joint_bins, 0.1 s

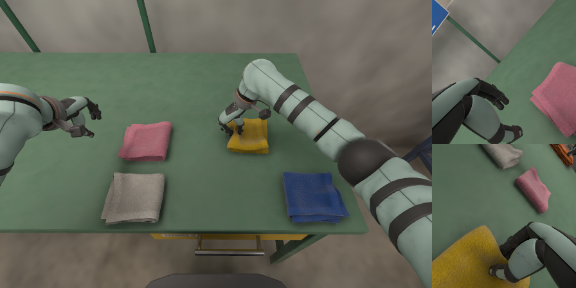R joints 67 22 -41 63 100 -100 -18, 563 -54 841, 0 -26 -96, 0 96 -26, 9, tips 12 22 105, 17 43 106, 3 44 106. L joints 26 50 -2 124 69 -105 66, 501 308 949, 14 0 -99, -99 0 -14, 39, tips 13 -14 104, 18 -65 105, 4 -65 105. Torso joints 227. Base. Head 0 45. Camera 149 1 1342, 60 0 -80, 0 -100 0

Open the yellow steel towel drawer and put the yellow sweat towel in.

128 128 128 128 128 128 128 0 128 129 127 128 127 127 128 127 127 128 128 128 128 128 128 128 123 128 128 128 128 128 128 128 128 128 128 128 128 128 128 128
